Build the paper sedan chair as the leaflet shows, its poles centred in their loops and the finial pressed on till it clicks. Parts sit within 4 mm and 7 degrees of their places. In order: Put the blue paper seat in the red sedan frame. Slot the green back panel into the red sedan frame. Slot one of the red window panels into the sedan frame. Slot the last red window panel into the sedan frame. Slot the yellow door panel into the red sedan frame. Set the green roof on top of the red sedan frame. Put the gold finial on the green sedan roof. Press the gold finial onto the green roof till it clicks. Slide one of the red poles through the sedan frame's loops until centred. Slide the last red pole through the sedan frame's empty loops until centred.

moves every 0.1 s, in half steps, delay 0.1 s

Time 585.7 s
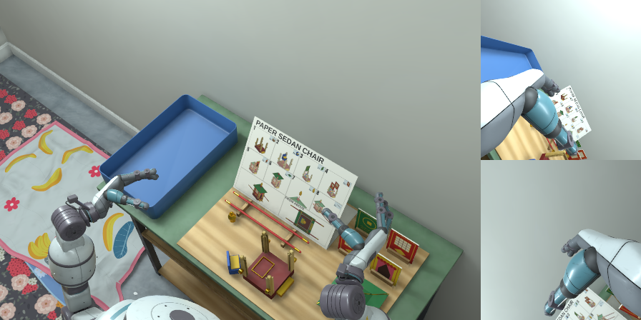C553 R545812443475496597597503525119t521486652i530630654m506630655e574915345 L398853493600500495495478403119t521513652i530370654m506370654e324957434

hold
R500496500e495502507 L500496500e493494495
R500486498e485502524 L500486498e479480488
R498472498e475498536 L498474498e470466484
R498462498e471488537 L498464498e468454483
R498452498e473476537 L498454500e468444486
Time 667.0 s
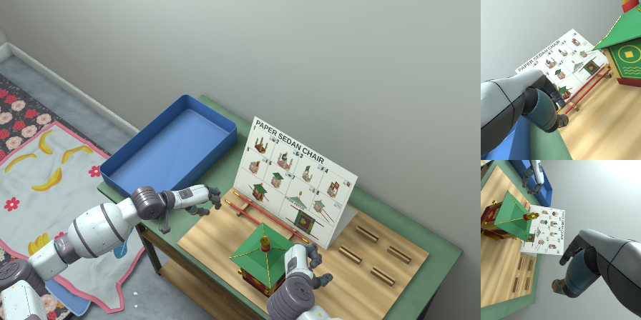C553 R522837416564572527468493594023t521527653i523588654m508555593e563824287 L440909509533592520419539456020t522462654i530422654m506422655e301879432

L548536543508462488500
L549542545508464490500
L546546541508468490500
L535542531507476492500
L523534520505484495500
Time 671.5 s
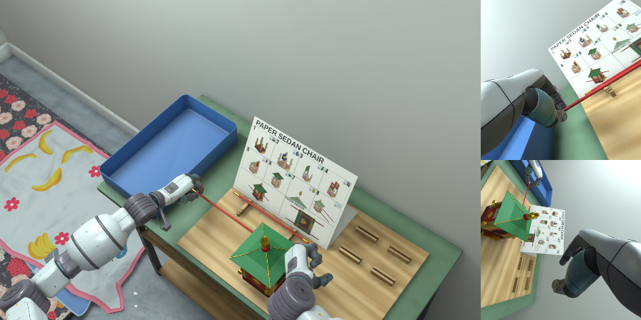C553 R522837416564572527468493594023t521527653i523588654m508555593e563824287 L425915528533587537441550437003t522452653i529429654m505429654e302893421

hold
L504498499
L508496498
L509496496t501487496
L510498492
L510500492
L508500492
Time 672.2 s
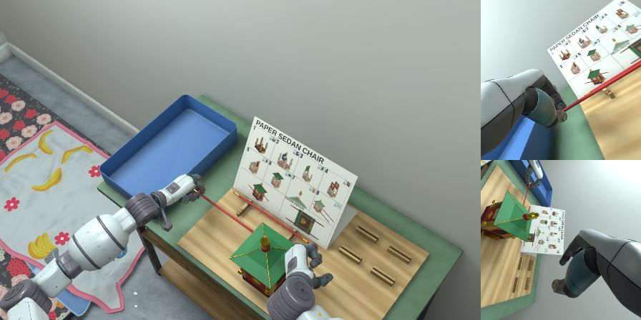C553 R522837416564572527468493594023t521527653i523588654m508555593e563824287 L427914527533587537441550437003t521453653i529429654m505429654e303893421

L505500495
hold
L500500500
hold
L500500500
L505502497
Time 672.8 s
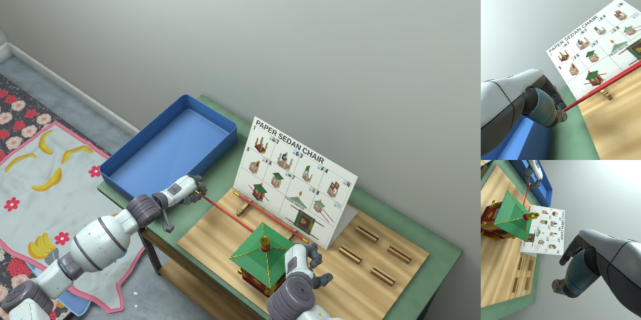C553 R522837416564572527468493594023t521527653i523588654m508555593e563824287 L428914526533587537441550437003t521453653i529429654m505430654e304894421

L510502492
L517502484
L522502479
L529502473502498500500
L536502468
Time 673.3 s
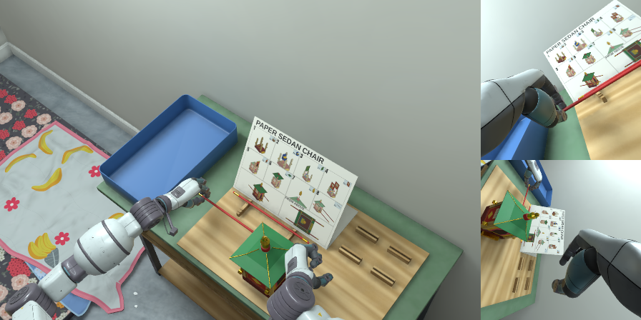C553 R522837416564572527468493594023t521527653i523588654m508555593e563824287 L432915523533587537441550437003t521453653i529429654m505430654e306897420

L541504464
L543502464
L541502464500500502500
L538502467
L531500473
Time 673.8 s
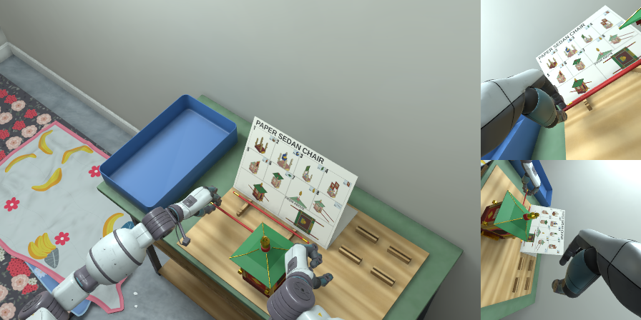C553 R522837416564572527468493594023t521527653i523588654m508555593e563824287 L442915514532587538441550437003t521453653i529429654m505430654e313905416

L524500478
L519498484
L515500486
L512500489
L510502492
